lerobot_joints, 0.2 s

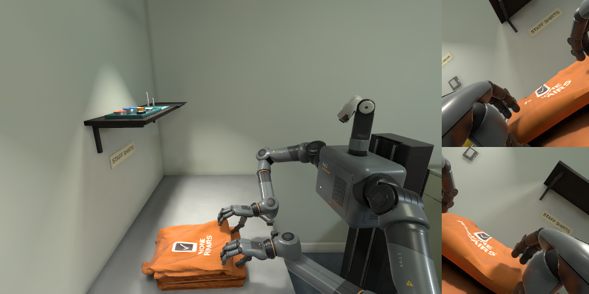R joints 59 54 -99 118 -26 -78 120, 555 -58 98, 65 6 -76, 76 0 65, 62, tips 17 8 124, 27 86 124, 6 86 125, -16 86 121. L joints 20 57 -61 119 -39 -59 100, 553 123 93, 64 -6 -77, -77 0 -64, 53, tips 17 -13 124, 27 -82 124, 6 -83 125, -16 -83 121. Torso joints 631. Base. Camera 612 732 722, -4 -95 -29, -100 5 -2
{"right_j1.pos": 59.1, "right_j2.pos": 54.4, "right_j3.pos": -99.3, "right_j4.pos": 118.1, "right_j5.pos": -26.4, "right_j6.pos": -78.2, "right_j7.pos": 120.0, "right_grip.pos": 64, "right_thumb_x.pos": 16.7, "right_thumb_y.pos": 7.8, "right_thumb_z.pos": 123.5, "right_index_x.pos": 27.1, "right_index_y.pos": 86.0, "right_index_z.pos": 124.3, "right_middle_x.pos": 5.6, "right_middle_y.pos": 86.0, "right_middle_z.pos": 124.6, "right_ring_x.pos": -16.1, "right_ring_y.pos": 85.8, "right_ring_z.pos": 120.8, "left_j1.pos": 19.8, "left_j2.pos": 56.6, "left_j3.pos": -60.9, "left_j4.pos": 119.1, "left_j5.pos": -38.9, "left_j6.pos": -58.5, "left_j7.pos": 100.4, "left_grip.pos": 55, "left_thumb_x.pos": 17.2, "left_thumb_y.pos": -13.3, "left_thumb_z.pos": 123.7, "left_index_x.pos": 26.8, "left_index_y.pos": -82.4, "left_index_z.pos": 124.4, "left_middle_x.pos": 5.6, "left_middle_y.pos": -83.3, "left_middle_z.pos": 124.8, "left_ring_x.pos": -15.8, "left_ring_y.pos": -82.9, "left_ring_z.pos": 121.2, "t1.pos": 630.9, "forward.pos": 0.0, "left.pos": 0.0, "turn_left.pos": 0.0}

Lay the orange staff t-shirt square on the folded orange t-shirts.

{"right_j1.pos": 59.1, "right_j2.pos": 54.5, "right_j3.pos": -99.3, "right_j4.pos": 118.1, "right_j5.pos": -26.3, "right_j6.pos": -78.1, "right_j7.pos": 120.0, "right_grip.pos": 64, "right_thumb_x.pos": 16.8, "right_thumb_y.pos": 7.6, "right_thumb_z.pos": 123.5, "right_index_x.pos": 26.7, "right_index_y.pos": 86.2, "right_index_z.pos": 124.3, "right_middle_x.pos": 5.6, "right_middle_y.pos": 86.1, "right_middle_z.pos": 124.7, "right_ring_x.pos": -15.9, "right_ring_y.pos": 84.9, "right_ring_z.pos": 121.2, "left_j1.pos": 19.8, "left_j2.pos": 56.6, "left_j3.pos": -60.9, "left_j4.pos": 118.8, "left_j5.pos": -39.0, "left_j6.pos": -58.5, "left_j7.pos": 100.4, "left_grip.pos": 64, "left_thumb_x.pos": 15.8, "left_thumb_y.pos": -4.8, "left_thumb_z.pos": 122.7, "left_index_x.pos": 26.7, "left_index_y.pos": -82.5, "left_index_z.pos": 124.4, "left_middle_x.pos": 5.6, "left_middle_y.pos": -83.4, "left_middle_z.pos": 124.8, "left_ring_x.pos": -15.9, "left_ring_y.pos": -82.4, "left_ring_z.pos": 120.9, "t1.pos": 630.7, "forward.pos": -0.2, "left.pos": 0.0, "turn_left.pos": 0.0}
